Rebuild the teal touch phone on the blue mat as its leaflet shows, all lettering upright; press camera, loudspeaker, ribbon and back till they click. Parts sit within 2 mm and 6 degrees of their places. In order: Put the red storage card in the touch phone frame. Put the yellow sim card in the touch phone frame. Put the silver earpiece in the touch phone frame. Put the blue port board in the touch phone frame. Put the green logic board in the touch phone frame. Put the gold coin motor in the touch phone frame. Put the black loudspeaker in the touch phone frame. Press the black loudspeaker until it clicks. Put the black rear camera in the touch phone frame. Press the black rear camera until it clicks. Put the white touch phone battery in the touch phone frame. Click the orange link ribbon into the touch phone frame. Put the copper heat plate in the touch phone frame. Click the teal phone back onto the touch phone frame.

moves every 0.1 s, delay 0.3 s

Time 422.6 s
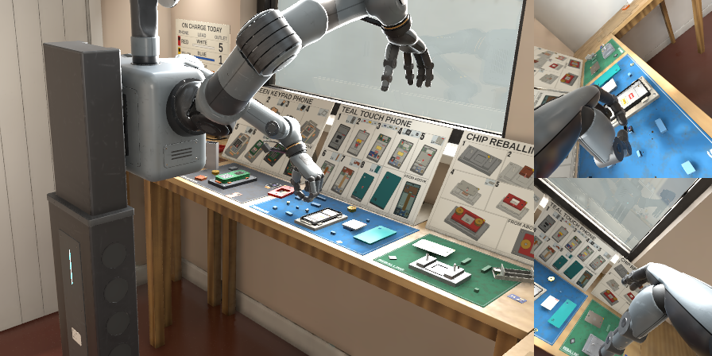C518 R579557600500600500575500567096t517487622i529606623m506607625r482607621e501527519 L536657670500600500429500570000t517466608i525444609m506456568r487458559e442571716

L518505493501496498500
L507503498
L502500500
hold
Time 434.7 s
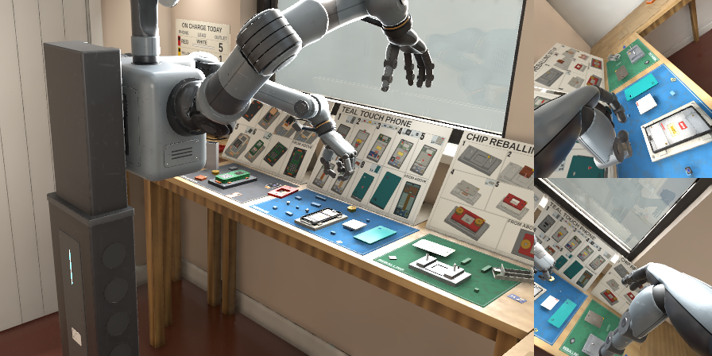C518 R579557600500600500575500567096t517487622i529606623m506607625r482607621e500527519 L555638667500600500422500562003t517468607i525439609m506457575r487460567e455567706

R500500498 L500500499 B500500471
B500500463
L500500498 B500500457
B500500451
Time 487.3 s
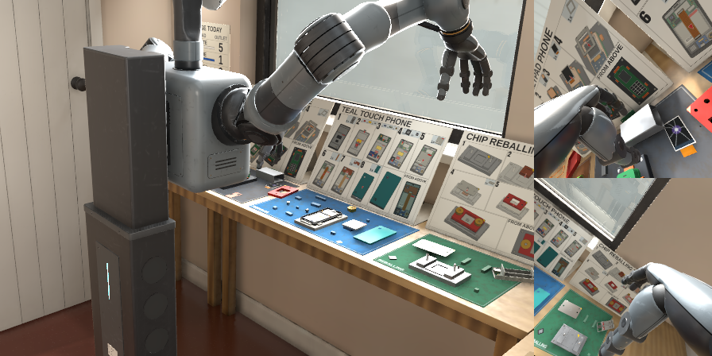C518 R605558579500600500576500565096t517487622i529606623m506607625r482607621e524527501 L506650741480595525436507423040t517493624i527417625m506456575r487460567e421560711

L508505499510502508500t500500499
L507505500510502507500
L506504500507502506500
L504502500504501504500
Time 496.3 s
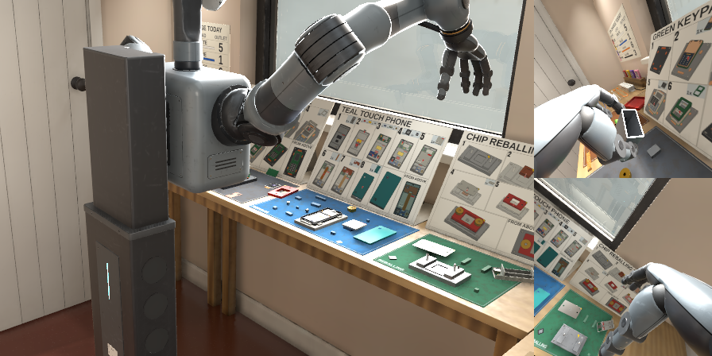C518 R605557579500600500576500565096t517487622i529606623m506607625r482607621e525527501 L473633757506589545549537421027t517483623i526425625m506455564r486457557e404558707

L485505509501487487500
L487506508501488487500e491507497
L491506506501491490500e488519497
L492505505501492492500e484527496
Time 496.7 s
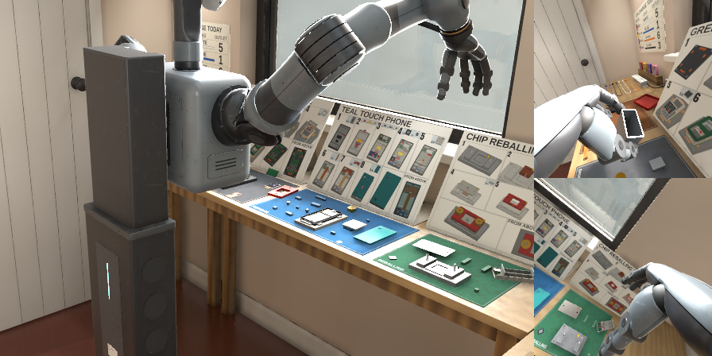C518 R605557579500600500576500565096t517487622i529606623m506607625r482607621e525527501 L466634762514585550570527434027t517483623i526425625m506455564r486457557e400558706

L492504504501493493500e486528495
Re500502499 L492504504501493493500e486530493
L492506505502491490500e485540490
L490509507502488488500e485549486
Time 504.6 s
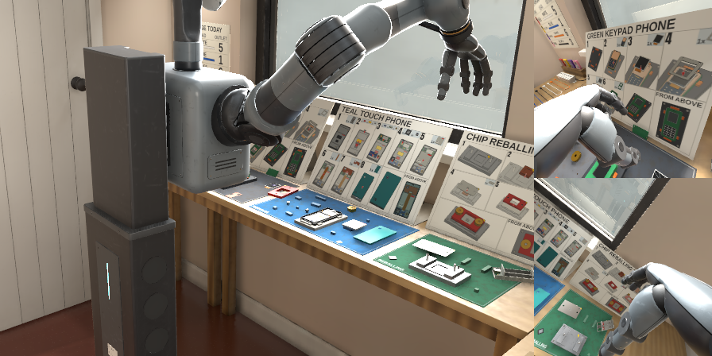C518 R605557579500600500576500565096t517487622i529606623m506607625r482607621e525528500 L506631741532595502501502400039t517492623i527416625m506456574r487460566e403602699

L485501498500536510500e491448505
L480497504500530507500e488452500
Re499499500 L477493509500525504500e487455495
L476490513501520501500e486459492
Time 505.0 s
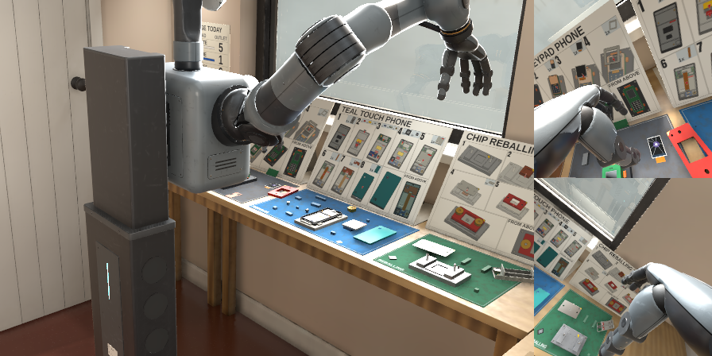C518 R605557579500600500576500565096t517487622i529606623m506607625r482607621e525528500 L508634733502599490439493421039t517492623i527416625m506456574r487460566e402581706

L476487515502516498500e484466489
L478486516502512496500e485471488
L480486516503509495500e487476488
L483486514503506495500e489481489
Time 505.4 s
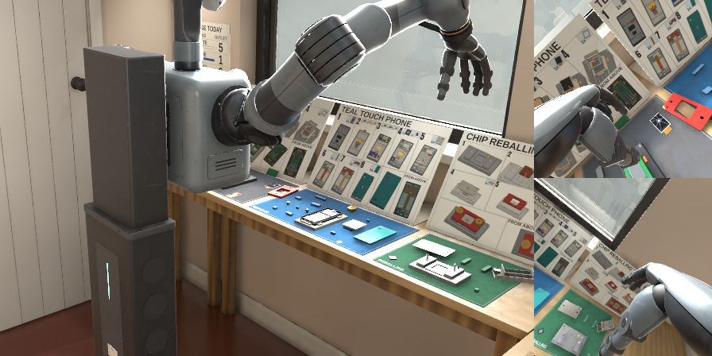C518 R605557579500600500576500565096t517487622i529606623m506607625r482607621e525528500 L498632736491599492415488449039t517492623i527416625m506456574r487460566e396562704

L486489511503504496500
L490492509502502497500
L494496505501501498500
L498498502
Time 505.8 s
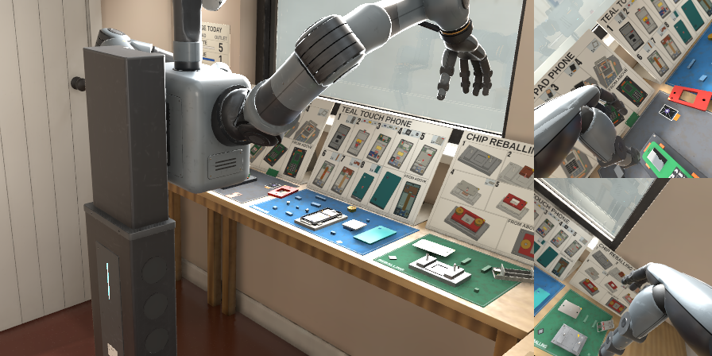C518 R605557579500600500576500565096t517487622i529606623m506607625r482607621e525527501 L489626743497600497408496462039t517492623i527416625m506456574r487460566e391551699

hold
hold
L503503501502503500500t500501500i500499500
L505507502503507500500
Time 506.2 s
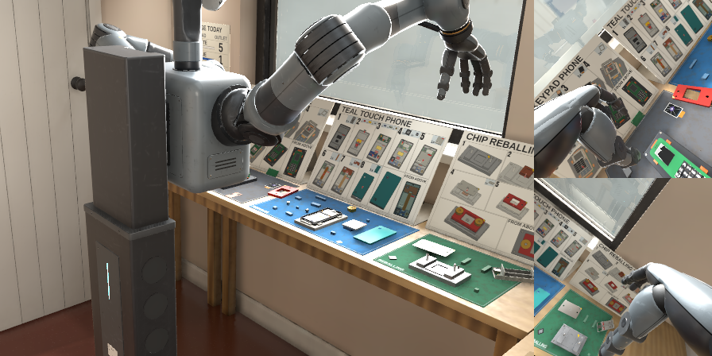C518 R605557579500600500576500565096t517487622i529606623m506607625r482607621e525527500 L486624745500600500407500464039t517492623i527416625m506456574r487460566e389548697

L508513503504512499500
L510517504505516498500t500501500
L511519505506518498500
L511518505506518498500
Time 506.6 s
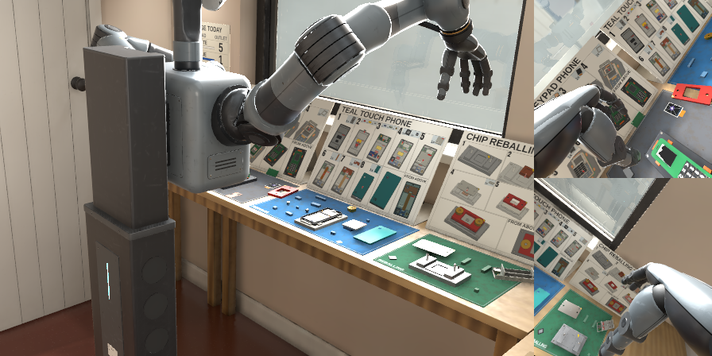C518 R605557579500600500576500565096t517487622i529606623m506607625r482607621e525527500 L487625746500600502405501469040t517492623i527415625m506456574r487460566e390550698

L511518504506518498500
L511518504506518498500e514513509
L511518505507518498500
L511518505507518498500
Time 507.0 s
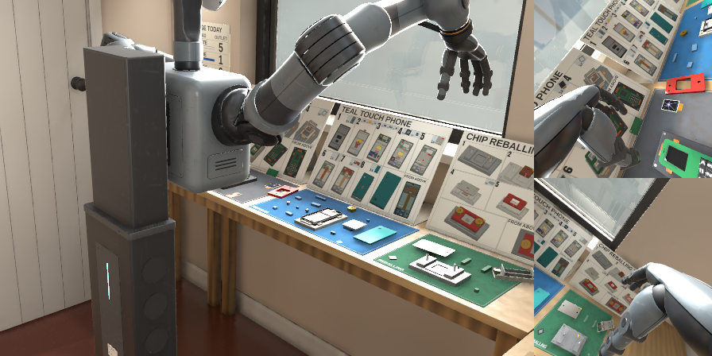C518 R605557579500600500576500565096t517487622i529606623m506607625r482607621e525527500 L492633748504599509400505494041t517493624i527415625m506456574r487460566e394556702

L510519505506518498500
L510518505506518498500
L511518505506518498500
L510518505506517498500
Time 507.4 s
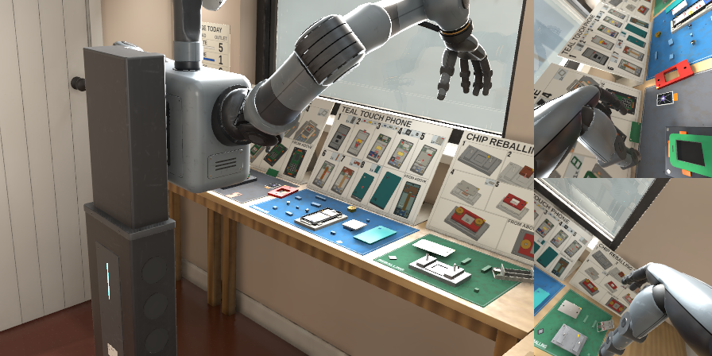C518 R605557579500600500576500565096t517487622i529606623m506607625r482607621e525527500 L497641751511598517403507522041t517493624i527415625m506456574r487460566e400562706

L510517505506517498500
L509516504506516499500
L507512503505512499500
L504507502503507499500
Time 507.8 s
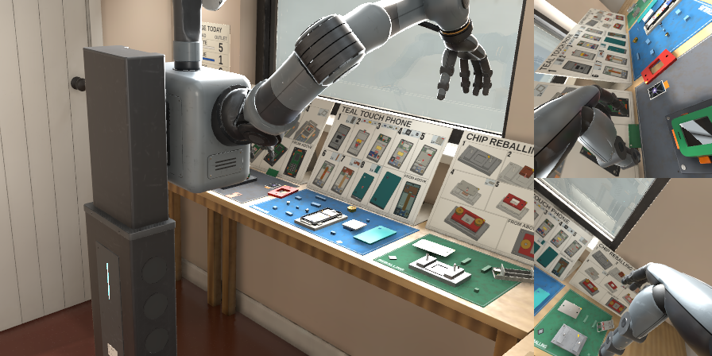C518 R605557579500600500576500565096t517487622i529606623m506607625r482607621e525527500 L502648753519596521412507547041t517493624i527415625m506456574r487460566e407572709

L502503501
hold
hold
hold
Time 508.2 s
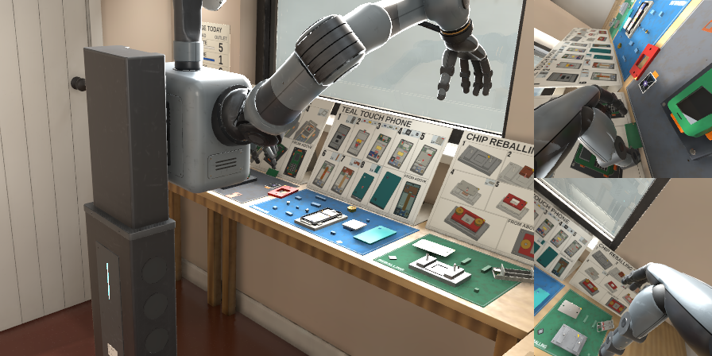C518 R606557579500600500576500565096t517487622i529606623m506607625r482607621e525527500 L505654755525594523422505563041t517493624i527415625m506456574r487460566e413578710

L502502501
L504505502
L506508502
L507510503
L506511502e512505502
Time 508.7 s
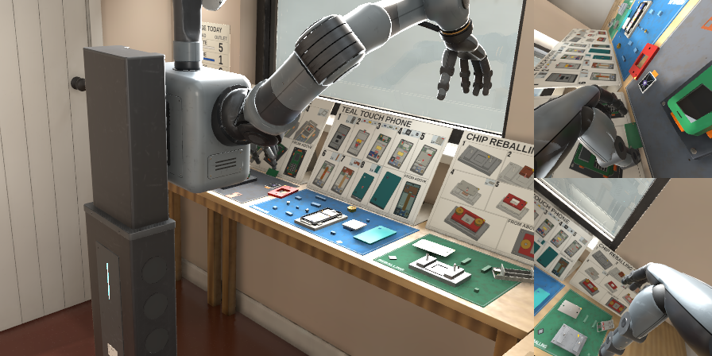C518 R605557579500600500576500565096t517487622i529606623m506607625r482607621e525527500 L506654755525594523423505563041t517493624i527415625m506456574r487460566e413579710

L504510502
L503507501
L501505500
hold
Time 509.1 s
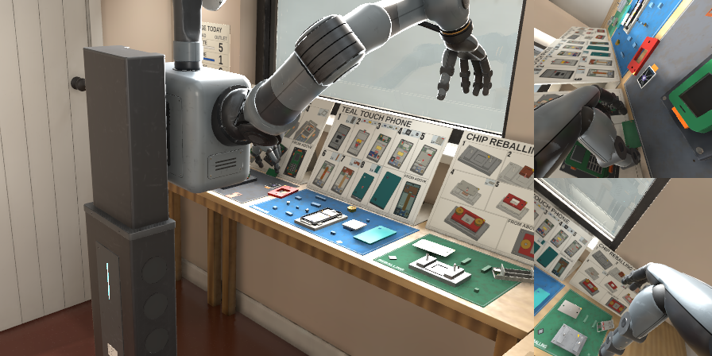C518 R605557579500600500576500565096t517487622i529606623m506607625r482607621e525527500 L508659756525594523423505563041t517493624i527415625m506456574r487460566e418582710

hold
hold
L501500500
L502501501
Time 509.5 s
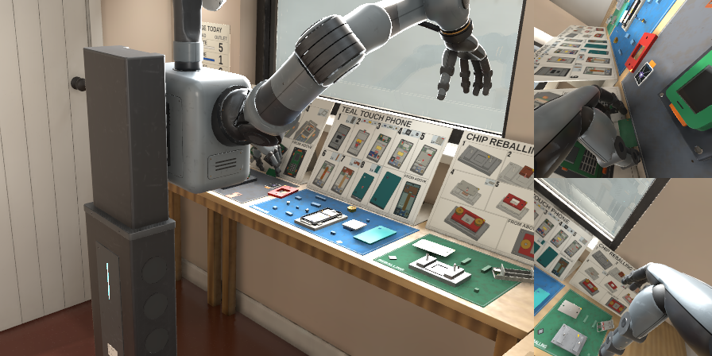C518 R605557579500600500576500565096t517487622i529606623m506607625r482607621e525528500 L509661756525594523423505563041t517493624i527415625m506456574r487460566e419583710

L502502502
L502502502
hold
L501501501
L501501501i500499500
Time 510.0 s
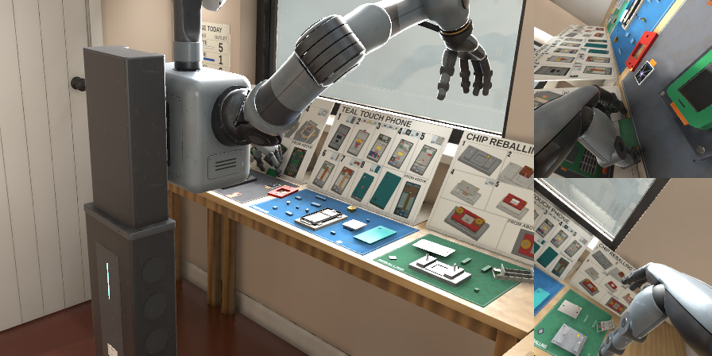C518 R605557579500600500576500565096t517487622i529606623m506607625r482607621e525528500 L510661757525594523422505563041t517493624i527415625m506456574r487460566e420583710

L500500500
hold
hold
hold
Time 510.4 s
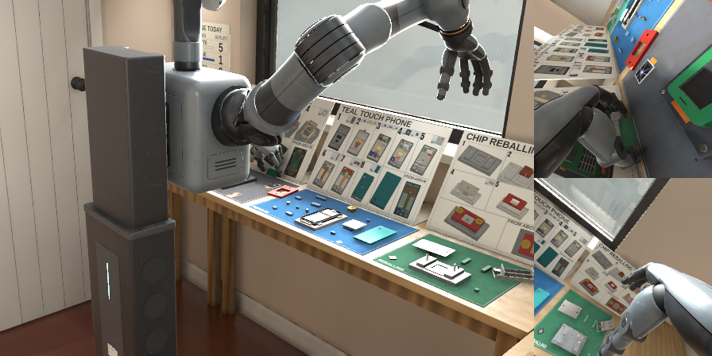C518 R605557579500600500576500565096t517487622i529606623m506607625r482607621e525528500 L510662757525594523423505563041t517493624i527415625m506456574r487460566e421584710

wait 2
L500500500500501500500
hold
L500500500499502499500
hold
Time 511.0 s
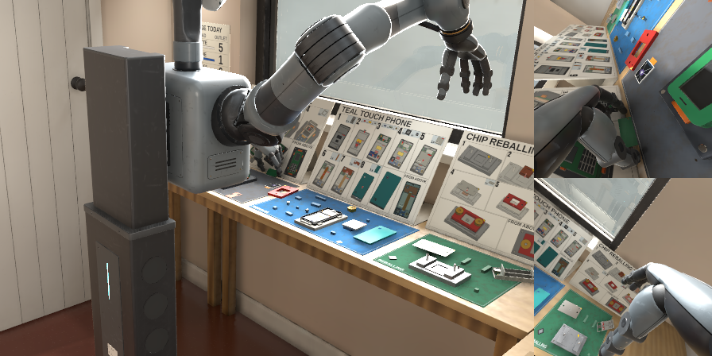C518 R605557579500600500576500565096t517487622i529606623m506607625r482607621e525528500 L510662757525594523423505563042t517493623i527414625m506456574r487460566e421584710

L500501501499501499500
L501501501
L500500500500500500500
hold
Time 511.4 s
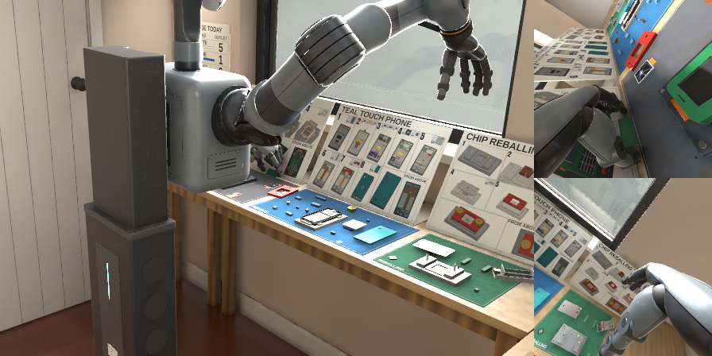C518 R605557579500600500576500565096t517487622i529606623m506607625r482607621e525528500 L510662757526594522424506565042t517493623i527414625m506456574r487460566e421585710

hold
hold
hold
hold
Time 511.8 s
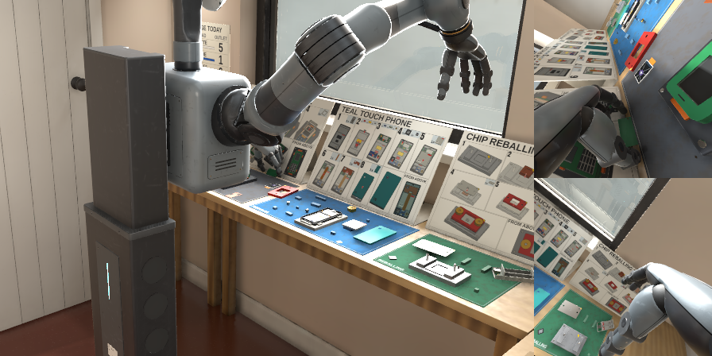C518 R605557579500600500576500565096t517487622i529606623m506607625r482607621e525528500 L510662757527594522424506565042t517493623i527414625m506456574r487460566e422585710

L499499499
L498498498
L498498498
hold
L499499500
hold
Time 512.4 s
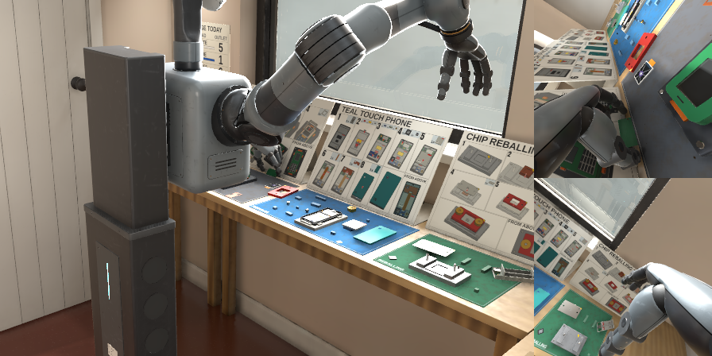C518 R605557579500600500576500565096t517487622i529606623m506607625r482607621e525528500 L509661757527594522424506565042t517493623i527414625m506456574r487460566e421585710

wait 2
Li500499500
Lt500505501i501494501
Lt500512500i501487500
Lt500516499i501484499
Lt500514498i501488498
hold
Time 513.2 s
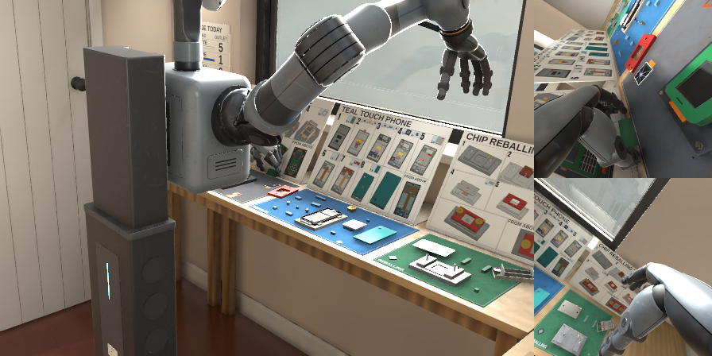C518 R605557579500600500576500565096t517487622i529606623m506607625r482607621e525528500 L509661757527594522424507565044t517494624i527412626m506456574r487460566e420584710

hold
hold
hold
Lt500495501i499505501
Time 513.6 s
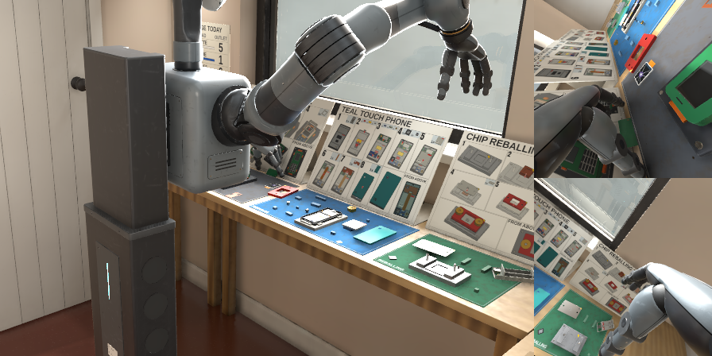C518 R605557579500600500576500565096t517487622i529606623m506607625r482607621e525528500 L509661757527594522424507565070t517512622i529395624m506456574r487460566e420584710

Lt500490502i499511501
Lt500487501i499511500
Lt500488498i499512496
Lt500489492i499512489
Lt500488486i499512486
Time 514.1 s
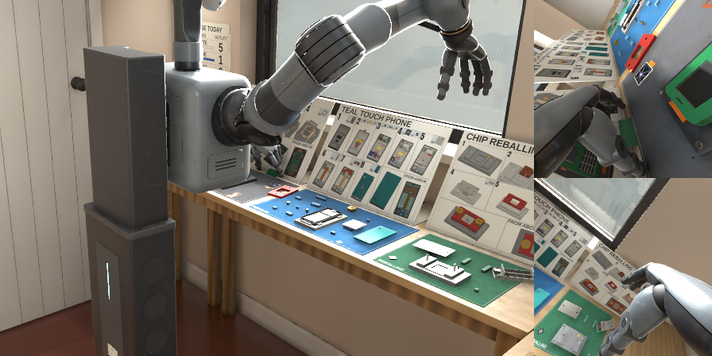C518 R605557579500600500576500565096t517487622i529606623m506607625r482607621e525528500 L509661757527594522424507565059t517505624i528404625m506456574r487460566e420584710

Lt501490494i500503500
Lt501487498i499511499m500501498r500500498
Lt500499496i500501496m500500501r500500501
Lt500496498i500506496m500500499r500500499
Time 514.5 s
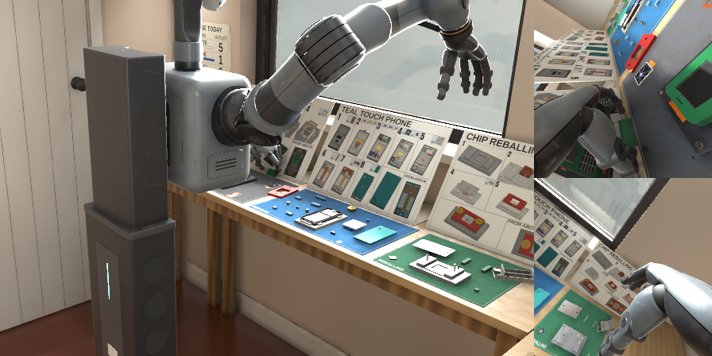C518 R605557579500600500576500565096t517487622i529606623m506607625r482607621e525528500 L509661757527594522424507565034t517488614i527420613m506456574r487460566e420584710

Lt500488496i499511496m500500497r500499498
Lt500502500i500498500m500500501r500500501
Lt500496496i500503495m500500499r500500499
Lt500509498i501491498m500500503r500500502
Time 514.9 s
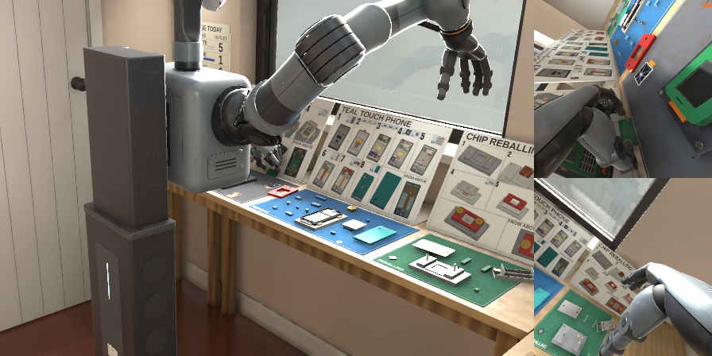C518 R605557579500600500576500565096t517487622i529606623m506607625r482607621e525528500 L509661757527594522424507565025t518482611i526426612m506456574r487460566e420584710

Lt500507499i501493500r500500501
Lm500500502
hold
hold
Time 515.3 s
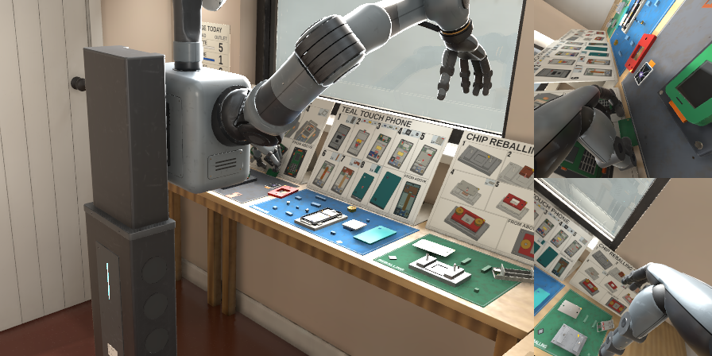C518 R605557579500600500576500565096t517487622i529606623m506607625r482607621e525528500 L509661757527594522424507565024t518481608i526426609m506456574r487460566e420584710

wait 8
L500501500
L501502500500499500500
L502503500500497501500
L502504500500497501500
L502503500500498500500
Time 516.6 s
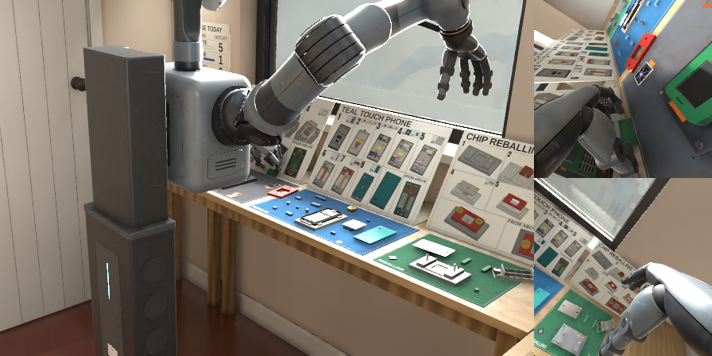C518 R605557579500600500576500565096t517487622i529606623m506607625r482607621e525528500 L509661757527594522424507565031t517486609i527421610m506456575r487460566e420584710

hold
hold
hold
L500500501
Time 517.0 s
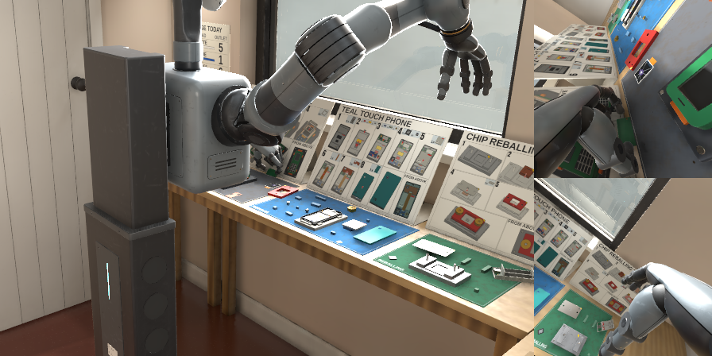C518 R605557579500600500576500565096t517487622i529606623m506607625r482607621e525528500 L510663757525594522422506562031t517486609i527421610m506456575r487460566e421585710

L501501502
hold
L501501501
L501501502
L501501501
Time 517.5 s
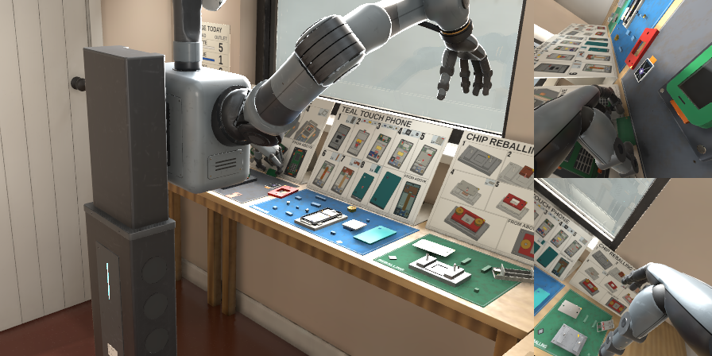C518 R605557579500600500576500565096t517487622i529606623m506607625r482607621e525528500 L510663757525594523422506562031t517486609i527421610m506456575r487460566e421585710

L501501501
hold
L501501501
L501502501
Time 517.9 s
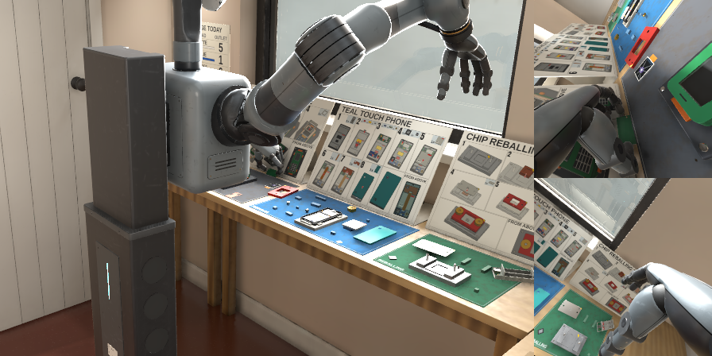C518 R605557579500600500576500565096t517487622i529606623m506607625r482607621e525528500 L511663758525594523422506562031t517486609i527421610m506456575r487460566e422586710

L500500500r500500501
hold
hold
hold
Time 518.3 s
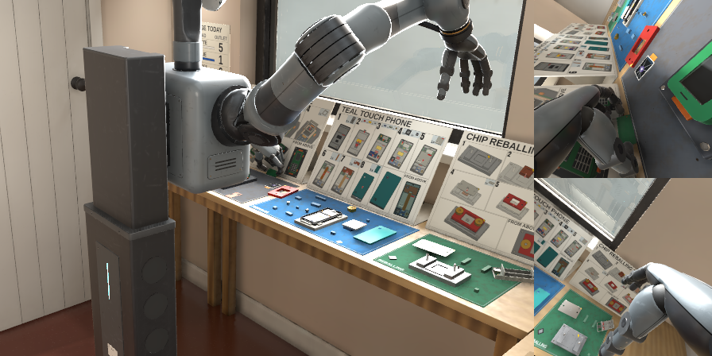C518 R605557579500600500576500565096t517487622i529606623m506607625r482607621e525528500 L511664758526594523422506562031t517486609i527421610m506456575r487460566e423586710

hold
Lr500500499
L500500500501500499500
L499500499503499497500
L499500499505499495500
L498500500505499494500
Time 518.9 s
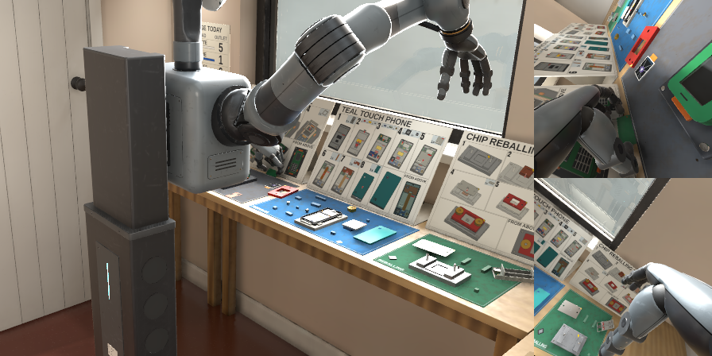C518 R605557579500600500576500565096t517487622i529606623m506607625r482607621e525528500 L511664758525594523422506562031t517486609i527421610m506456575r487460567e422586710

L499500500505499494500
L500501500504499495500
L501501500503500496500
L501502500
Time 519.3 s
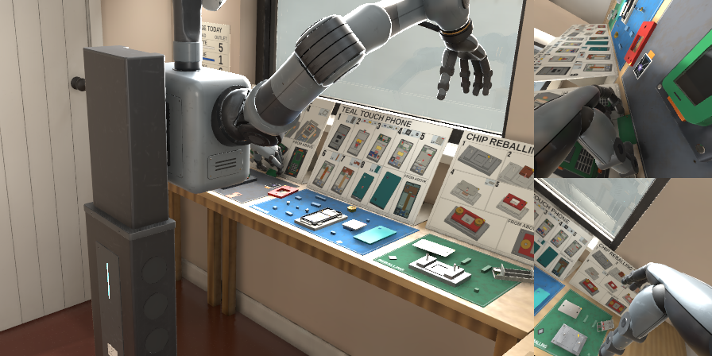C518 R605557579500600500576500565096t517487622i529606623m506607625r482607621e525528500 L511664758532590529421507561031t517486609i527421610m506456575r487460566e418586709

L501502500
L501502500
L501502501
hold
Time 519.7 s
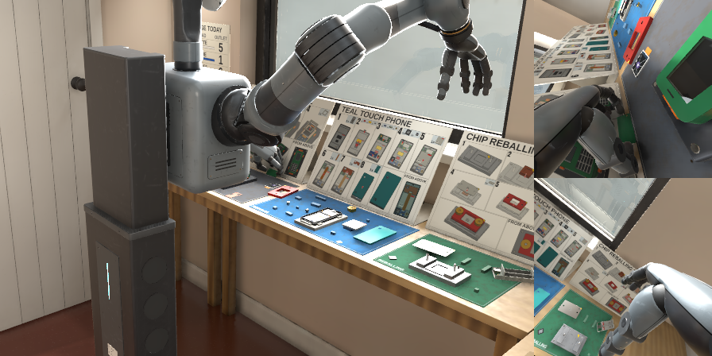C518 R605557579500600500576500565096t517487622i529606623m506607625r482607621e525528501 L511664758535587533422508562031t517486609i527421610m506456575r487460566e415587708

hold
Lt500500499i500501499
Lt500496499i500505499
hold
Lt500496499i500504499
Lt500499499i500502499
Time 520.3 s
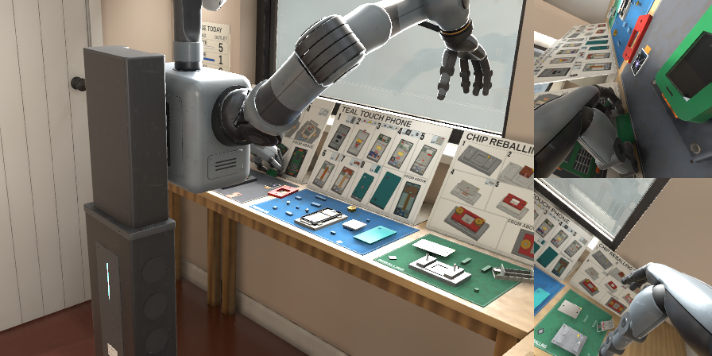C518 R605557579500600500576500565096t517487622i529606623m506607625r482607621e525528500 L511665758535588533422508561031t518486609i527421610m506456575r487460566e416588708

Lt500497499i500504498m500500497r500500498
Lr500500497
Li500504499m500500497r500500497
Lm500500497r500500497
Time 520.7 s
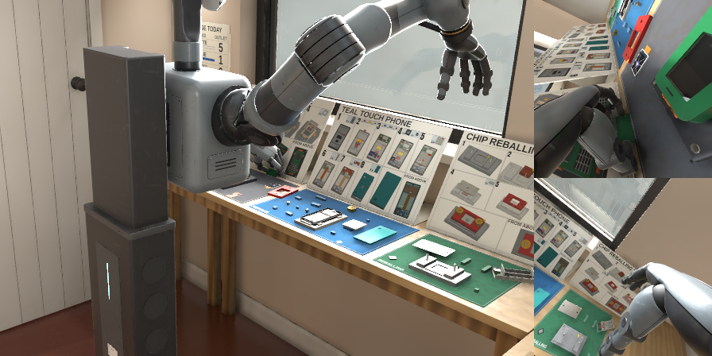C518 R605557579500600500576500565096t517487622i529606623m506607625r482607621e525528500 L511665758535588533422508562027t517484608i527424609m506456575r487460566e416587708

hold
Lm500500497r500499498
hold
Lm500500497r500499498
hold
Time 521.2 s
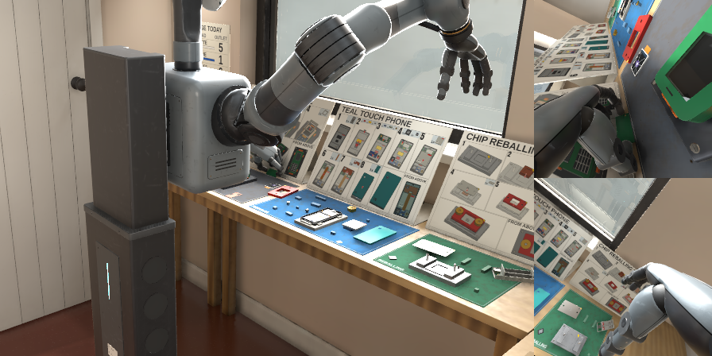C518 R605557579500600500576500565096t517487622i529606623m506607625r482607621e525528500 L511665758535588533422508561027t517484608i527424609m506456569r487459561e416587708

hold
L499499499
hold
L499499499
L499499499
L499499499
L499499499
